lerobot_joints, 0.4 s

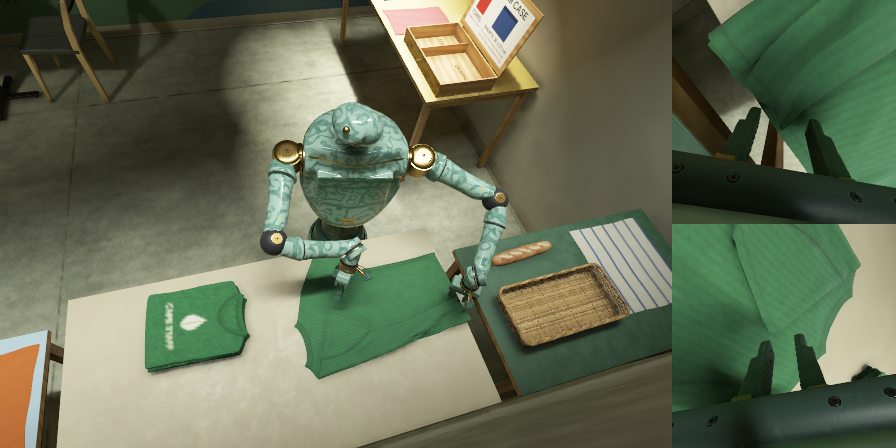R joints 86 12 -108 107 82 -114 -106, 462 -47 901, 54 -20 -82, 75 -34 57, 24. L joints 78 68 -98 89 -119 76 -25, 446 444 836, 0 0 -100, -45 -89 0, 50. Torso joints 342. Base. Camera 972 -185 2293, -51 9 -86, 4 100 8
{"right_j1.pos": 86.3, "right_j2.pos": 12.2, "right_j3.pos": -107.8, "right_j4.pos": 107.4, "right_j5.pos": 81.6, "right_j6.pos": -114.1, "right_j7.pos": -106.0, "right_grip.pos": 22, "left_j1.pos": 78.1, "left_j2.pos": 67.9, "left_j3.pos": -98.2, "left_j4.pos": 89.2, "left_j5.pos": -118.7, "left_j6.pos": 76.2, "left_j7.pos": -24.5, "left_grip.pos": 45, "t1.pos": 342.1, "forward.pos": 0.0, "left.pos": 0.0, "turn_left.pos": 0.0}

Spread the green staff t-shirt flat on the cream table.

{"right_j1.pos": 86.3, "right_j2.pos": 12.2, "right_j3.pos": -107.8, "right_j4.pos": 107.4, "right_j5.pos": 81.6, "right_j6.pos": -114.1, "right_j7.pos": -106.0, "right_grip.pos": 22, "left_j1.pos": 76.6, "left_j2.pos": 66.9, "left_j3.pos": -98.1, "left_j4.pos": 87.9, "left_j5.pos": -118.5, "left_j6.pos": 74.5, "left_j7.pos": -24.1, "left_grip.pos": 45, "t1.pos": 342.1, "forward.pos": 0.0, "left.pos": 0.1, "turn_left.pos": 0.0}
